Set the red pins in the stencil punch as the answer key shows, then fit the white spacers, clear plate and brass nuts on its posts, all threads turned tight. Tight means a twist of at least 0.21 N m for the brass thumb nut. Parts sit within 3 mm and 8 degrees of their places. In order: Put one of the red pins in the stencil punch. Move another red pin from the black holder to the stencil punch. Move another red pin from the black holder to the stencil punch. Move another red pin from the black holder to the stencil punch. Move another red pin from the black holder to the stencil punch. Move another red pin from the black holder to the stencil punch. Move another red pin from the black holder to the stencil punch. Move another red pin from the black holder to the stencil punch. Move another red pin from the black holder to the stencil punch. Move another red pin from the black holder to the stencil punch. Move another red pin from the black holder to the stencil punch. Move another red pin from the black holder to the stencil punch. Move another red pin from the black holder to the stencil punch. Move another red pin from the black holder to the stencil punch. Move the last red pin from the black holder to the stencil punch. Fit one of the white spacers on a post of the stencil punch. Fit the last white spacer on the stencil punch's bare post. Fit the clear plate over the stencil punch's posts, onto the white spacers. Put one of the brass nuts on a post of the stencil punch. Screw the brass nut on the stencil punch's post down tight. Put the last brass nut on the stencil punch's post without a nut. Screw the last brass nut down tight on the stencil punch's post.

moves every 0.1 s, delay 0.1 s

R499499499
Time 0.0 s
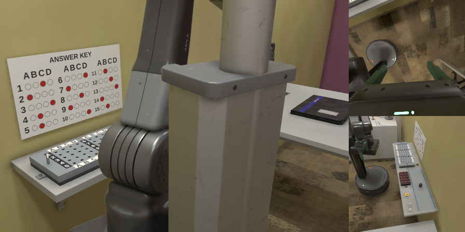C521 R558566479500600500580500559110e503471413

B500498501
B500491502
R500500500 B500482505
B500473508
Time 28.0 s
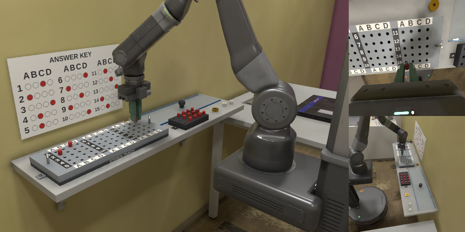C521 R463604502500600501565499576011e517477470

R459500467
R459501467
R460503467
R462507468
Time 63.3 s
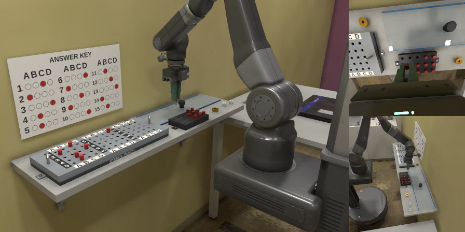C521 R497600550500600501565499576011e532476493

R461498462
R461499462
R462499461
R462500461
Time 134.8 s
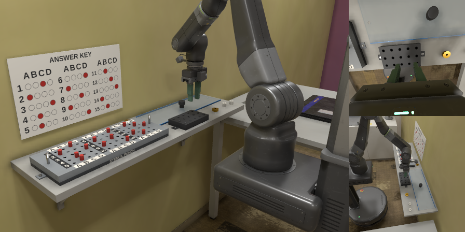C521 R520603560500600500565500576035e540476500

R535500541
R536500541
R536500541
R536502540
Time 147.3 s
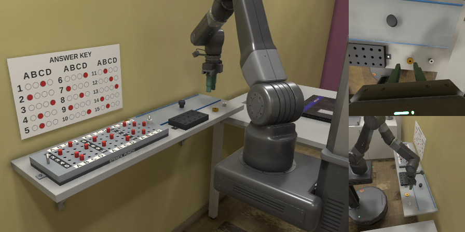C521 R541602590499600500553501585035e547484517

R535521532501510499500
R531525528501508500500
R525526522501506500500
R517521514
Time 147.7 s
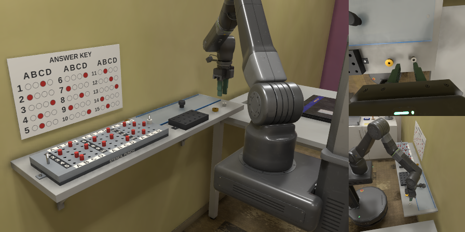C521 R555612603499600500564501577035e553493530

R509514507
hold
R500500500500500500500
hold
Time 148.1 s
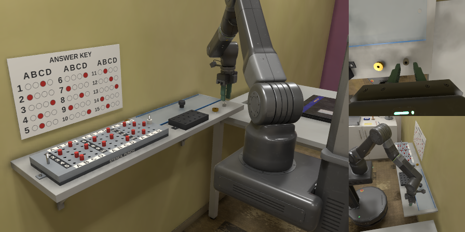C521 R559617606500600500565500576035e555498535

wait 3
R499499498
R499499497
hold
hold
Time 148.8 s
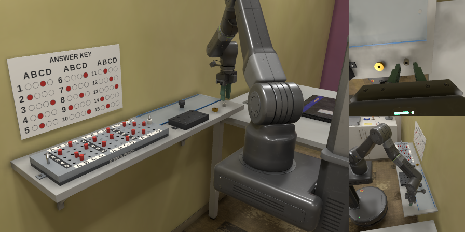C521 R558617606500600500565500576035e554498535

hold
R500508499
R499516499
R499518499
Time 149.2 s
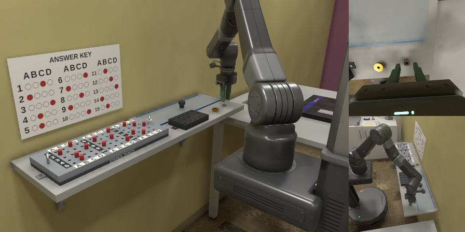C521 R558619606500600500565500576035e554499536

R499514499
R500507499
hold
hold
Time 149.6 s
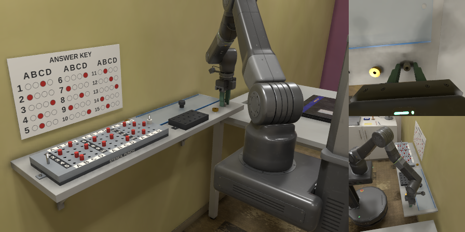C521 R558625606500600500565500576035e553502539

R500499499500500500474
hold
hold
hold
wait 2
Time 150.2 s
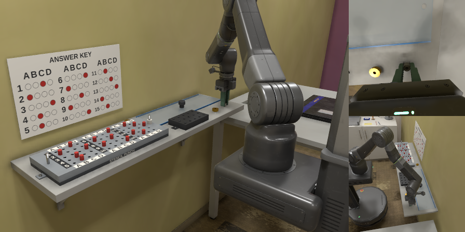C521 R558625606500600500565500576018e553502539

R500494498
R500486498
R495475493
R487465484
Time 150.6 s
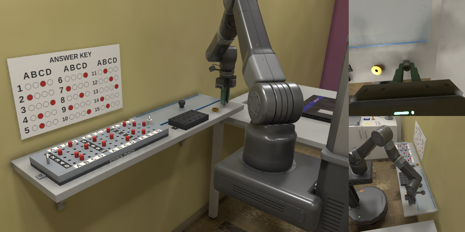C521 R558621606500600500565500576017e554501538

R477463474
R469469466
R465479461
R463486458
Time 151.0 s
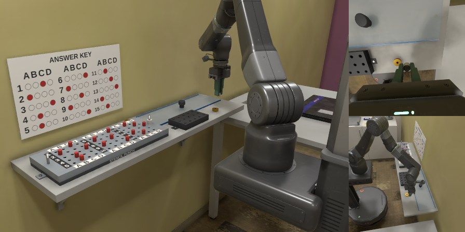C521 R547607595500600500565500576017e550490526

R462491457
R462494457
R462496457
R462498457
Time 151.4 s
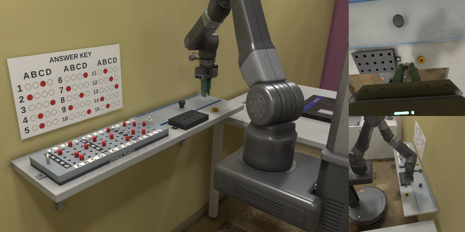C521 R530604577500600500565500576017e544482513

R461499457
R461499457
R462499457
R462499457
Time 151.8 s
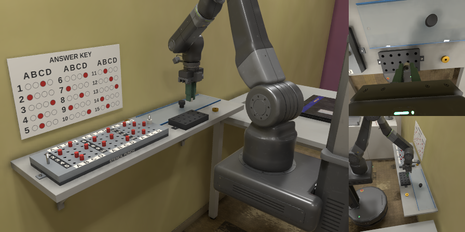C521 R513604560500600500565500576017e537478502

R462500457
R462499457
R462499457
R462499457
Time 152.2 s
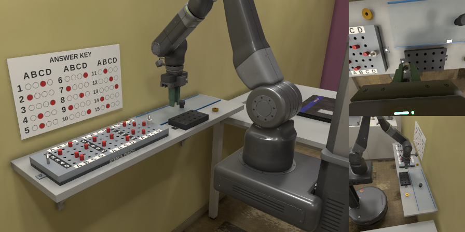C521 R496604542500600500565500576017e531476492

R462500458
R462500458
R462499458
R462499458
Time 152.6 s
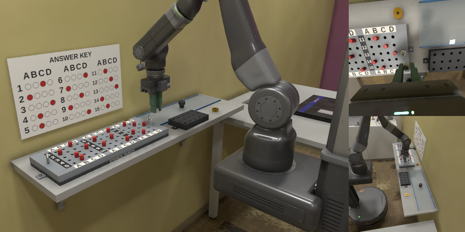C521 R479604524500600500565500576017e524476483

R462500458
R462500458
R461499458
R462499457
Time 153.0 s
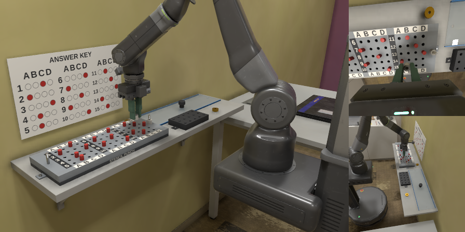C521 R462604507500600500565500576017e517478474

R462499457
R463499458
R463500459
R463499459
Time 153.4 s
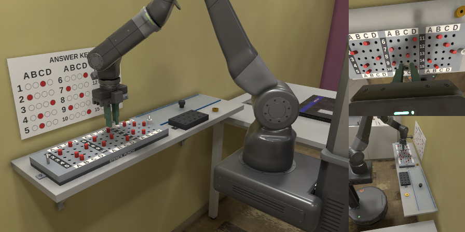C521 R445604489500600500565500576017e509481466

R462499458
R462499458
R463499458
R463499458
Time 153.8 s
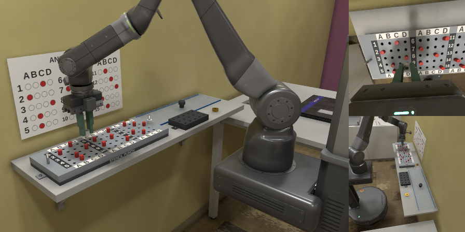C521 R428604472500600500565500576017e500487457

R463500459
R464501461
R470502467
R480504476
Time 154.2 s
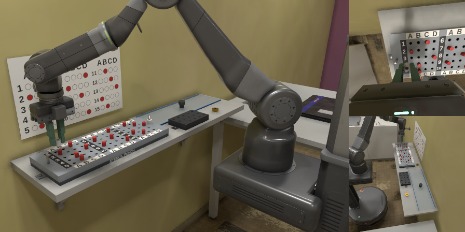C521 R411604455500600500565500576017e491496449

R490504487
R497502495
R500499499
hold
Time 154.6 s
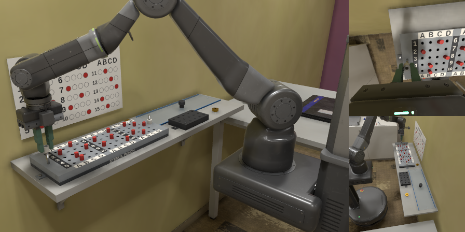C521 R407606450500600500565500576017e487501445

hold
hold
hold
R502499502
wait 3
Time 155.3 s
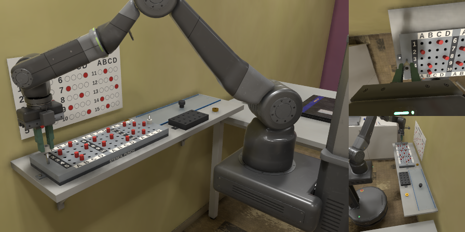C521 R407606450500600500565500576017e487501445

R502499500
R502500500
R501501501
R501503501
R501505500
R502505500
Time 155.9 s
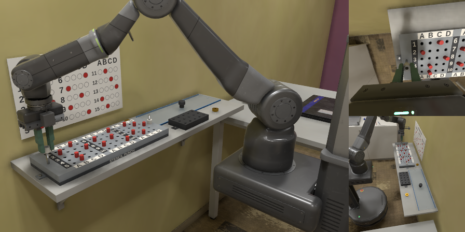C521 R407607450500600500565500576017e487501445

R502505500
R501505500
R501505500
R501505500
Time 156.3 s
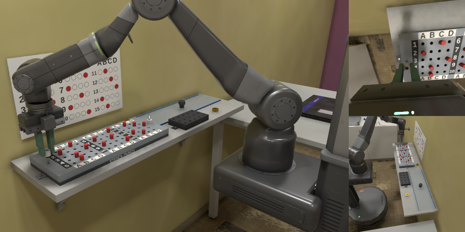C521 R407610450500600500565500576017e486502445

R502504500
R502505500
R501505500
R501507500
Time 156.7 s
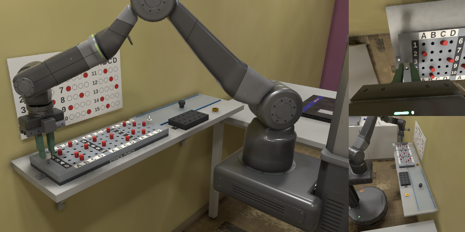C521 R407611450499600500565500576017e486503445

R501499500
hold
hold
hold
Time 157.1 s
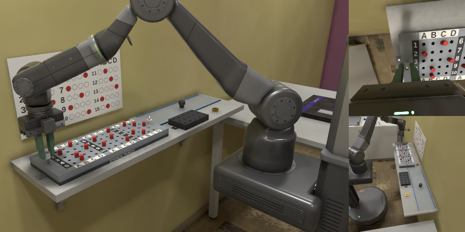C521 R407612450500600500565500576017e485503445

hold
hold
R502500500
R502502501
R502504500
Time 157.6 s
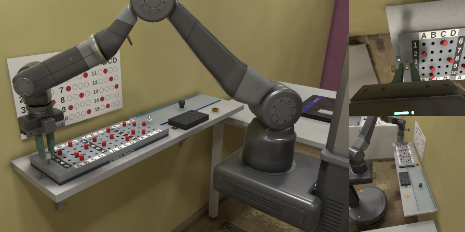C521 R407612450500600500565500576017e485503445

R501505500
R501505500
R501505500
R502505501
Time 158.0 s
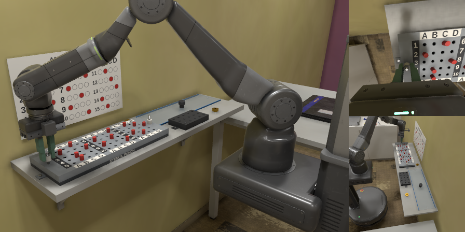C521 R407614450500600500565500576017e485504445

R502505501
R501504500
R502502500
hold
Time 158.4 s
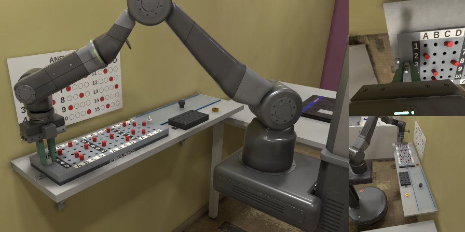C521 R407616450500600500565500576017e484505445

hold
R501499500500500500513
hold
hold
hold
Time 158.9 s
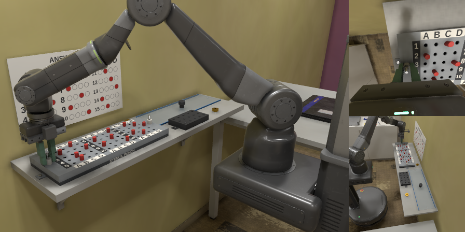C521 R407617450500600500565500576025e484505445

R502497500
R502489500
R502480501
R503471504
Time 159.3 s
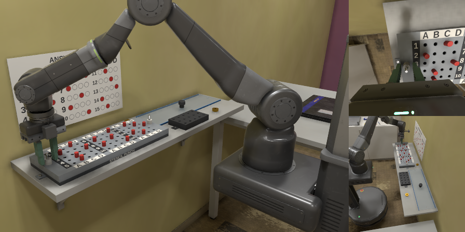C521 R407615450500600500565500576030e484505445

R507468510500500500520
R516473523
R525483536
R529491544
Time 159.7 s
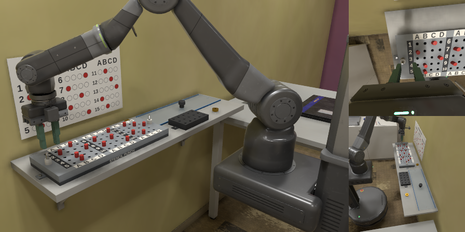C521 R410604455500600500565500576036e490497448

R531496546
R531498546
R531499546
R531499546
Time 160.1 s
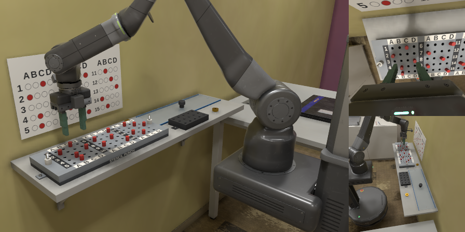C521 R423601474500600500565501576050e498490457

R531499546
R531499546
R531499546
R532499546
